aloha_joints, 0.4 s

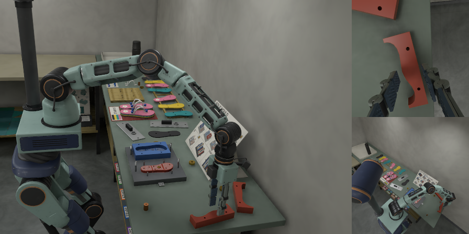R joints 20 68 -33 63 35 59 117, 546 -381 801, -1 -2 -100, 17 -99 1, 44. Torso joints 351. Base. Camera 96 -1235 1559, 28 87 -41, 96 -27 8
[0.342, 1.180, -0.580, 1.095, 0.613, 1.024, 2.036, 0.32, 0.351, 0.000, 0.000, 0.000]

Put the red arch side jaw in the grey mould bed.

[0.341, 1.181, -0.578, 1.102, 0.615, 1.015, 2.035, 0.32, 0.351, 0.000, 0.000, 0.000]
